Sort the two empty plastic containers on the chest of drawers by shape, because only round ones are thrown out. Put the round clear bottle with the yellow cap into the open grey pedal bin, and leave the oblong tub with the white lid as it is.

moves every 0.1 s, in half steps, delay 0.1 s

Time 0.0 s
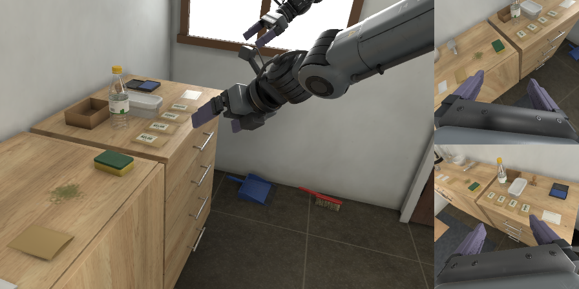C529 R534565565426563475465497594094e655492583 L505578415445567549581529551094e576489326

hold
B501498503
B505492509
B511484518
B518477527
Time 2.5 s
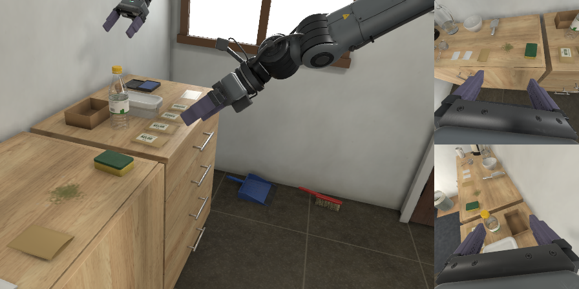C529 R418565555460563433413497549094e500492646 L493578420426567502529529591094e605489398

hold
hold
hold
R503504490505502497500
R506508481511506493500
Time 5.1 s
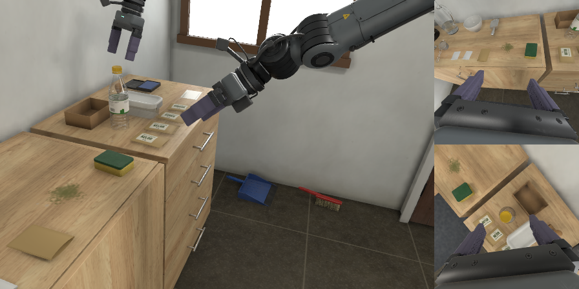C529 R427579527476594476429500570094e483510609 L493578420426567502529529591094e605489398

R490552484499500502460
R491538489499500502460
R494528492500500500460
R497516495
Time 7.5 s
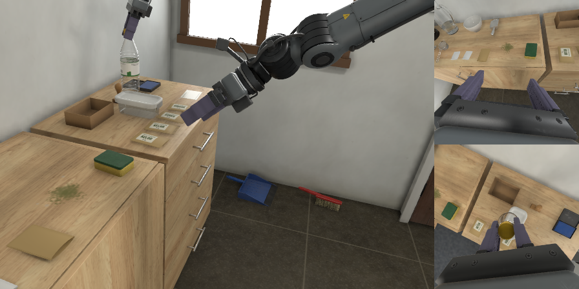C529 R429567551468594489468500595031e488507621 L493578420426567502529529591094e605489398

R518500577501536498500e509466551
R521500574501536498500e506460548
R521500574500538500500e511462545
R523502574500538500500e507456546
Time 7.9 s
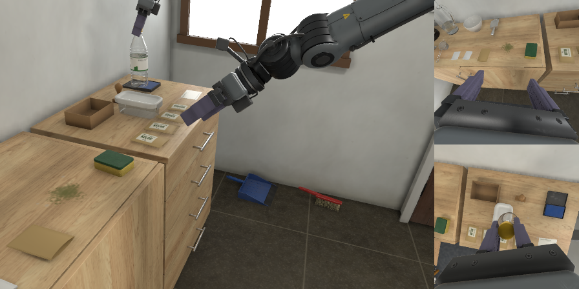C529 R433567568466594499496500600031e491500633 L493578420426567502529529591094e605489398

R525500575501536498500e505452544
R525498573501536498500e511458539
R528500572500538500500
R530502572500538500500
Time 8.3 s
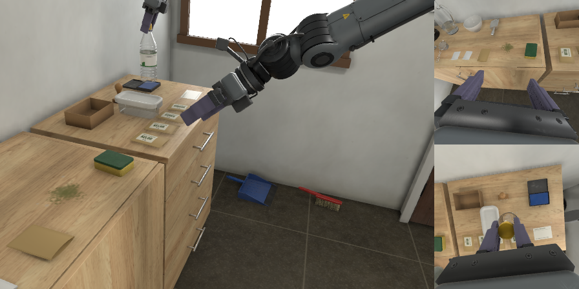C529 R439567584468594508524500597031e494490643 L493578420426567502529529591094e605489398

R530500572501536498500
R530500570501536498500
R533500569500538500500
R537500568500538500500
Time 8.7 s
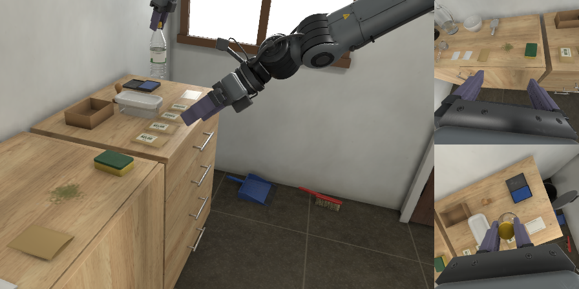C529 R446567599472594517551500586031e497480651 L493578420426567502529529591094e605489398

R535500568501538498500
R536500566501536498500
R538500566500536500500
R540500565500538500500
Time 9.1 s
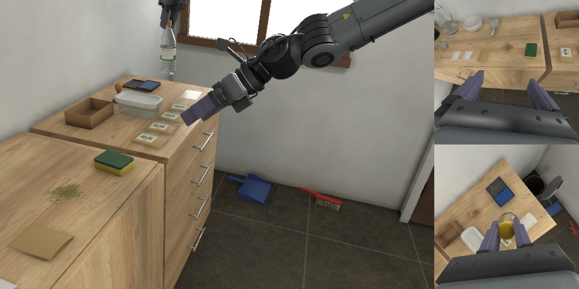C529 R455567614478595524573500568031e497466656 L493578420426567502529529591094e605489398

R539502563500538500500
R540504561498536499500
R542506559499536497500
R542508559501538498500
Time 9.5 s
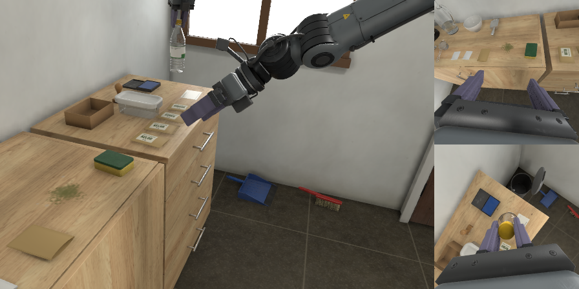C529 R464568628485595529589500545031e489445654 L493578420426567502529529591094e605489398

R545512558500538500500
R545514556500536500500
R545516556500536500500
R544520554498536499500
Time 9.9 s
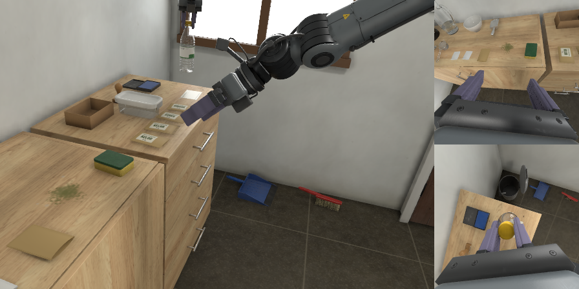C529 R474571640494595531598500518031e486437652 L493578420426567502529529591094e605489398

R545520552498536499500
R545522550500538500500
R548524548500538500500
R546526548500536500500
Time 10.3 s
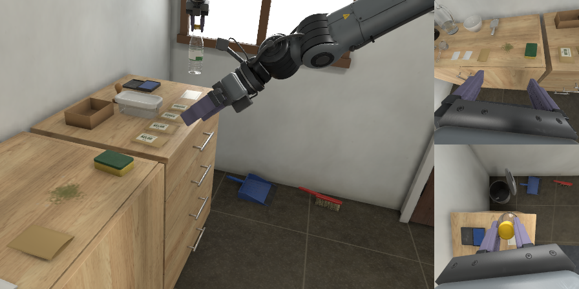C529 R484576651503595531599500489031e487437652 L493578420426567502529529591094e605489398

R543526545500534500500
R535522534500528500500
R524514522500520500500
R511506512
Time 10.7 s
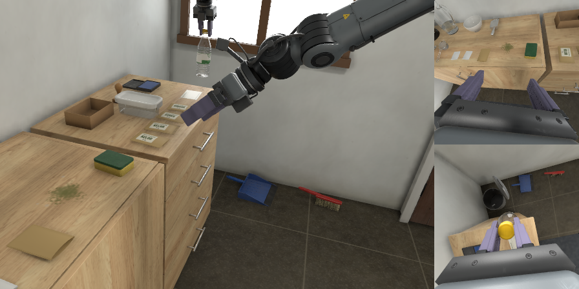C529 R493581660510595529594500466031e489440654 L493578420426567502529529591094e605489398

hold
hold
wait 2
B499499500
B498498501
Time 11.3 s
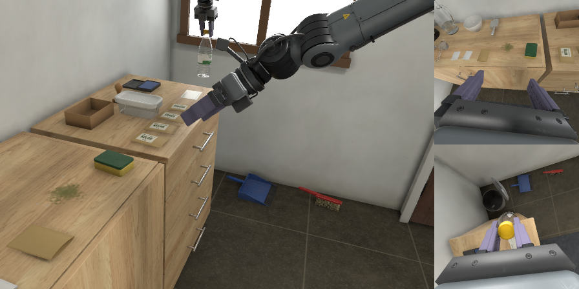C529 R494582660511595529593500464031e489441654 L493578420426567502529529591094e605489398

B498496502
B498494502
B497493502
B497493503
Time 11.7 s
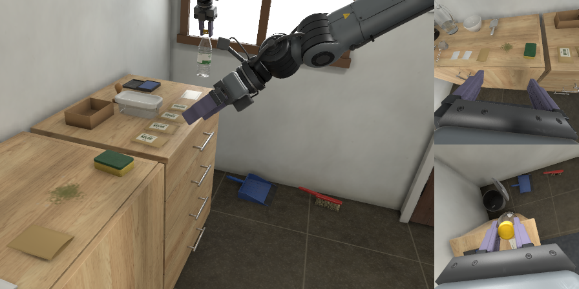C529 R493582662511595529593501465031e489441656 L494578422426567502529529591094e606489400

B496492503
B496491503
B496491504
B496491504
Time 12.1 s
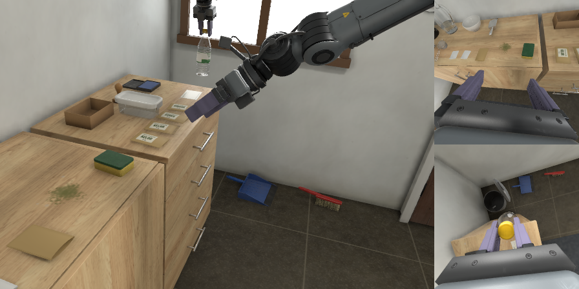C529 R492582666510595529594500465031e488441659 L495578426426567501528529592094e607489405

R501500498 B496491503
B496491503
B496492503
B496493503
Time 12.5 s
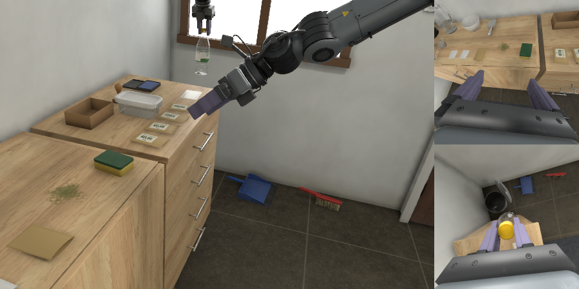C529 R490582669510595529594501466031e486441662 L496578429426567500527529592094e608489409

B497494503
B497494502
B498495502
B499497501
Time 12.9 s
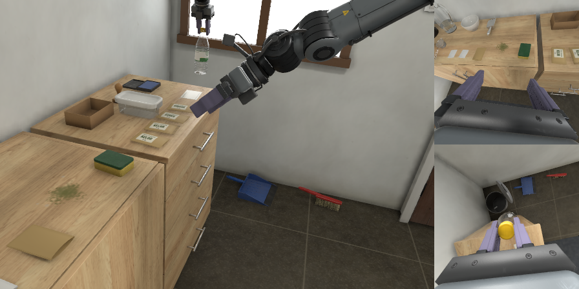C529 R490582672510595529594500467031e485441665 L497578432426567500526529592094e609489413

hold
B500499500
B499499501
B498498501
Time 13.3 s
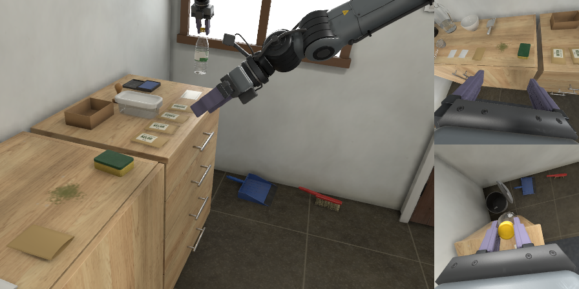C529 R489582672510595529595500467031e485441666 L497578432426567500526529592094e609489414

B498496501
B498494502
B497493503
B496493503
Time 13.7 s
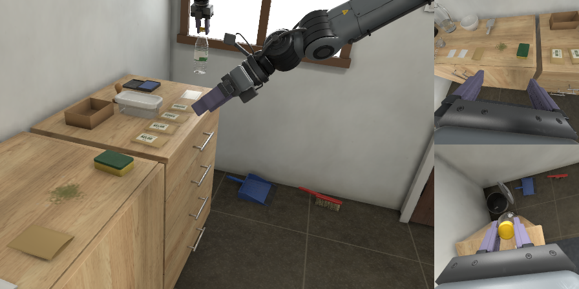C529 R488582674509595530595501468031e484441667 L497578434426567499526529592094e610489416

B496492503
B496491503
B496491503
B496491504
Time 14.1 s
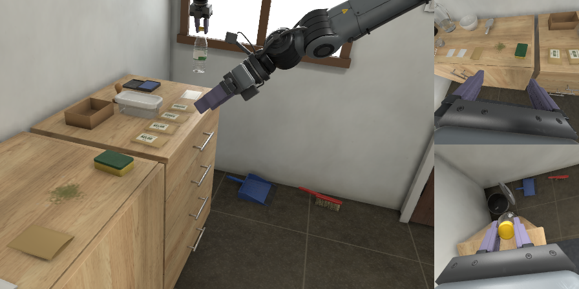C529 R487582677509595530595501469031e483441670 L498578437426567499525529593094e611489420

B496491504
B496491503
B496492503
B497493503
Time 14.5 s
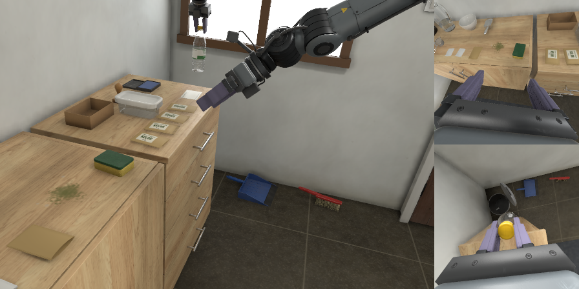C529 R486582681509595530595500470031e482441674 L499578441426567498524529593094e612489425

B497493503
B497494502
B498496501
B499497501
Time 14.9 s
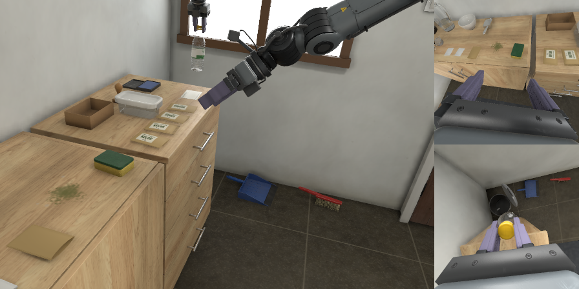C529 R485582683509595530596500470031e480441676 L500578444426567497523529593094e613489429

hold
hold
B499499500
B498497501
